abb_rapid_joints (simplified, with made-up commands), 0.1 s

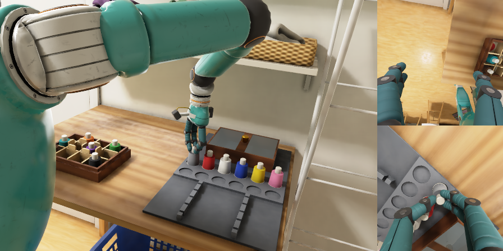R joints 103 65 -114 86 107 -53 -6, 529 -307 70, 2 2 -100, 76 65 3, 7, tips 0 -15 145, 12 8 146, -12 11 146. L joints 119 86 -110 111 -75 71 -48, 441 327 209, 0 0 -100, 0 -100 0, 126, tips 0 75 145, 12 -74 147, -12 -74 147. Torso joints 459. Base. Camera -318 -494 498, 90 22 -38, 27 -96 8
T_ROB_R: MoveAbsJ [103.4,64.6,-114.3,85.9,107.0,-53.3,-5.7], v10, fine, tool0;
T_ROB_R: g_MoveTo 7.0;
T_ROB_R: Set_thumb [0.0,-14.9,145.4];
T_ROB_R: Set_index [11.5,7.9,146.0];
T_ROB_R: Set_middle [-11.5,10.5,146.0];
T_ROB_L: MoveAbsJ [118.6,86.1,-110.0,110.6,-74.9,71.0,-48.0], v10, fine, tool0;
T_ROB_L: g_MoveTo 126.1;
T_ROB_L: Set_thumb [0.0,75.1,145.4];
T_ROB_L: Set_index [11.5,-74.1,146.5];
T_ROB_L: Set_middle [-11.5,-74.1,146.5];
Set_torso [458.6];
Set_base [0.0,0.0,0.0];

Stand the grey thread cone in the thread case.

T_ROB_R: MoveAbsJ [104.8,65.6,-113.8,87.0,107.1,-54.8,-5.4], v60, fine, tool0;
T_ROB_R: g_MoveTo 0.0;
T_ROB_R: Set_thumb [0.0,-5.4,141.6];
T_ROB_R: Set_index [11.5,2.1,143.6];
T_ROB_R: Set_middle [-11.5,4.1,143.8];
T_ROB_L: MoveAbsJ [118.6,86.2,-110.0,110.7,-75.0,71.0,-48.0], v10, fine, tool0;
